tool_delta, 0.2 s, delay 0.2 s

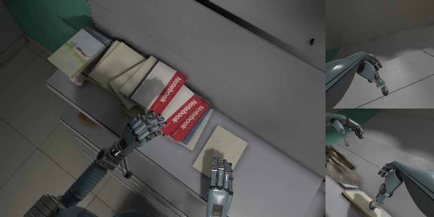R 183 1099 201, 11 65 76, 9 -76 64, 106, tips 16 27 127, 25 150 127, 7 150 127, -11 151 123, -28 153 105. L -17 978 338, 88 17 44, -15 99 -8, 80, tips 16 -41 127, 25 -138 127, 6 -137 127, -11 -138 123, -27 -141 106. Camera 1192, 0 92 39, 100 0 0

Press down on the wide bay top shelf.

R500504430481500500501t500500500i500500500m500500500r500500500l500499501 L500500500500500500499t500501500i500501500m500500500r500500500l500500500
